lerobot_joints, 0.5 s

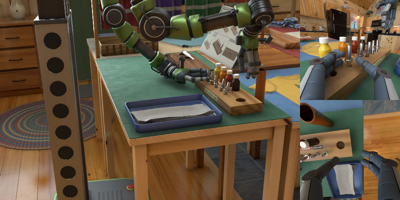R joints 13 20 82 41 -112 84, 570 -265 967, 0 0 -100, 11 -99 0, 53, tips 0 -35 145, 12 34 147, -12 34 146. L joints -3 0 48 103 -74 -46, 500 23 860, 84 -55 2, -55 -83 -5, 28, tips 0 22 145, 12 -21 146, -12 -23 146. Torso joints 748. Base. Camera 74 -1561 1389, 10 93 -36, 99 -12 -3
{"right_j1.pos": 13.0, "right_j2.pos": 20.5, "right_j3.pos": 82.5, "right_j4.pos": 40.9, "right_j5.pos": -112.2, "right_j6.pos": 83.7, "right_grip.pos": 42, "right_thumb_x.pos": 0.0, "right_thumb_y.pos": -35.4, "right_thumb_z.pos": 145.1, "right_index_x.pos": 11.5, "right_index_y.pos": 34.5, "right_index_z.pos": 146.5, "right_middle_x.pos": -11.5, "right_middle_y.pos": 34.4, "right_middle_z.pos": 146.2, "left_j1.pos": -3.4, "left_j2.pos": 0.3, "left_j3.pos": 48.2, "left_j4.pos": 102.8, "left_j5.pos": -74.4, "left_j6.pos": -46.1, "left_grip.pos": 22, "left_thumb_x.pos": 0.0, "left_thumb_y.pos": 22.3, "left_thumb_z.pos": 145.0, "left_index_x.pos": 11.5, "left_index_y.pos": -21.3, "left_index_z.pos": 146.4, "left_middle_x.pos": -11.5, "left_middle_y.pos": -23.3, "left_middle_z.pos": 145.8, "t1.pos": 747.7, "forward.pos": 0.0, "left.pos": 0.0, "turn_left.pos": 0.0}

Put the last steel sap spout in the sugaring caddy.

{"right_j1.pos": 13.0, "right_j2.pos": 20.4, "right_j3.pos": 82.6, "right_j4.pos": 40.9, "right_j5.pos": -112.2, "right_j6.pos": 83.7, "right_grip.pos": 42, "right_thumb_x.pos": 0.0, "right_thumb_y.pos": -35.4, "right_thumb_z.pos": 145.1, "right_index_x.pos": 11.5, "right_index_y.pos": 34.8, "right_index_z.pos": 146.6, "right_middle_x.pos": -11.5, "right_middle_y.pos": 34.7, "right_middle_z.pos": 146.3, "left_j1.pos": 4.7, "left_j2.pos": -10.5, "left_j3.pos": 69.2, "left_j4.pos": 94.2, "left_j5.pos": -76.0, "left_j6.pos": -30.9, "left_grip.pos": 21, "left_thumb_x.pos": 0.0, "left_thumb_y.pos": 23.0, "left_thumb_z.pos": 144.9, "left_index_x.pos": 11.5, "left_index_y.pos": -20.8, "left_index_z.pos": 146.5, "left_middle_x.pos": -11.5, "left_middle_y.pos": -22.6, "left_middle_z.pos": 146.4, "t1.pos": 747.8, "forward.pos": 0.1, "left.pos": 0.0, "turn_left.pos": 0.0}
